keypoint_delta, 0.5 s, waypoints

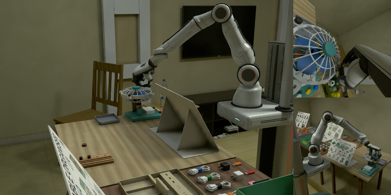R -30 451 1961, 9 90 43, -93 -9 37, 0, tips 25 50 155, 26 79 157, 9 64 89, -14 61 79, -31 60 72. Base. Camera 631, 0 26 97, 100 1 0

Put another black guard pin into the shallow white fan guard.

R500503500496499501504500498t501508497i501492496m500500501r500501500l500500500 B500500500
